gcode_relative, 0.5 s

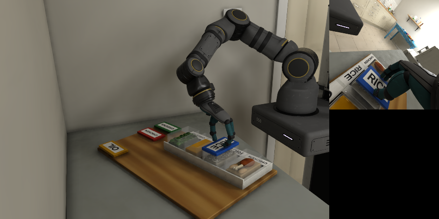R 418 123 94, 0 0 -100, -38 92 0, 31, tips 13 17 104, 18 61 105, 4 62 105. Base. Camera 781 806 467, -27 -90 -34, -95 30 -5

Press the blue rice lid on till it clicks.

G91 G1 X-1.3 Y-0.4 Z-12.3 A0.0 B0.0 C0.0 S36.4
M100 (index) 0.0 1.8 0.5
M100 (middle) 0.0 1.1 0.3
